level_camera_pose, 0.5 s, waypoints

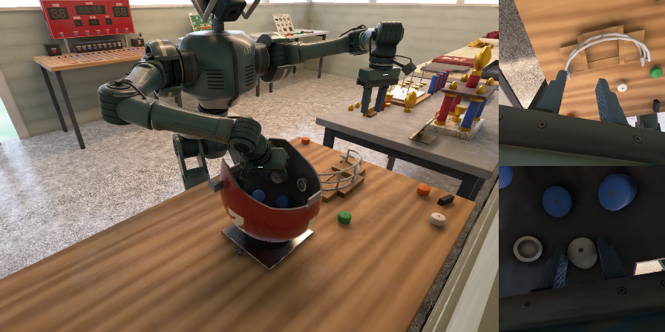R 74 422 650, 40 81 44, -88 21 42, 40. L 374 292 836, 0 100 -1, -94 -1 -33, 40. Base. Camera 556, 0 51 86, 100 0 0
R518606412540581544412521542040 L594573459500600499406499467040 B500500500

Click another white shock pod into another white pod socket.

R514592407544583533410540518054 L594573459499600498405499468040 B500500501
